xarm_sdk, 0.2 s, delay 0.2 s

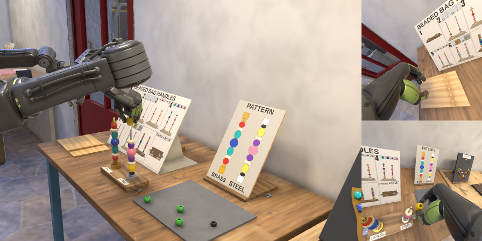R 478 -130 241, 20 23 -95, 73 -68 -1, 9, tips 16 29 124, 15 62 125, 7 45 64, -10 43 57, -21 41 52. L 522 332 207, 1 0 -100, -99 -17 -1, 25, tips 15 -27 125, 23 -67 125, 6 -66 126, -10 -40 66, -21 -39 60. Base. Camera -145 -1018 547, 66 70 -27, 73 -69 2
right.set_servo_cartesian([477.8, -129.7, 241.0, -179.7, -17.6, 47.1])
right.set_gripper_position(82)
right.move_thumb(16.0, 29.1, 124.0)
right.move_index(15.3, 61.9, 125.3)
right.move_middle(6.7, 44.9, 64.1)
right.move_ring(-9.8, 42.8, 57.3)
right.move_little(-21.4, 41.4, 52.0)
left.set_servo_cartesian([521.8, 331.5, 207.3, -179.5, -0.2, -80.2])
left.set_gripper_position(217)
left.move_thumb(14.6, -27.1, 124.6)
left.move_index(23.4, -66.7, 125.2)
left.move_middle(6.0, -66.4, 125.6)
left.move_ring(-9.7, -40.0, 65.9)
left.move_little(-21.4, -39.4, 59.8)
base.move(0.0, 0.0, 0.0)

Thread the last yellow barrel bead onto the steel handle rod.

right.set_servo_cartesian([485.2, -121.3, 240.9, -179.7, -17.6, 47.1])
right.set_gripper_position(0)
right.move_thumb(16.1, 36.4, 122.3)
right.move_index(16.7, 54.2, 123.1)
right.move_middle(6.6, 45.0, 64.0)
right.move_ring(-9.9, 42.9, 57.3)
right.move_little(-21.0, 41.4, 52.0)
left.set_servo_cartesian([521.8, 331.4, 207.3, -179.5, -0.2, -80.2])
left.set_gripper_position(218)
left.move_thumb(14.7, -27.1, 124.6)
left.move_index(23.4, -66.8, 125.2)
left.move_middle(6.0, -67.5, 124.9)
left.move_ring(-9.8, -39.9, 65.9)
left.move_little(-20.8, -39.5, 59.0)
base.move(-0.1, -0.2, 0.0)
